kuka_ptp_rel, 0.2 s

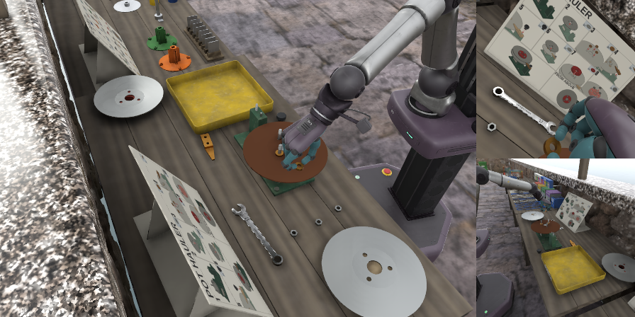R joints -17 28 12 79 -19 37 20, 620 261 951, 1 0 -100, 95 30 1, 8, tips 17 30 107, 18 62 108, 6 45 63, -10 43 56, -22 42 51. Torso joints 536. Base. Camera 916 858 1674, -16 -66 -73, -98 22 1

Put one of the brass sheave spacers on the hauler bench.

PTP_REL {A1 -5.33, A2 4.01, A3 -1.06, A4 -5.70, A5 -1.97, A6 2.17, A7 3.54}
GRIP(0.0)
